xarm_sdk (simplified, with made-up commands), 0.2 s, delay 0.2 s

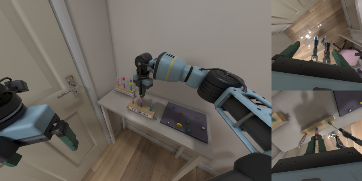R 616 -174 979, 0 0 -100, -85 -53 0, 11. L 329 160 1097, 0 0 -100, 0 -100 0, 110. Base. Camera 194 -22 1337, 78 -20 -60, -25 -97 0
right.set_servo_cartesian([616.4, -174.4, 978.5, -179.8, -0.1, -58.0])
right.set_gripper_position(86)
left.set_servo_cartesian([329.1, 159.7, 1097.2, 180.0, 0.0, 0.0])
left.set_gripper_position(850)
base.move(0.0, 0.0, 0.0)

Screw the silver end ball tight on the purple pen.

right.set_servo_cartesian([616.5, -173.7, 978.5, -179.8, 0.0, -83.9])
right.set_gripper_position(59)
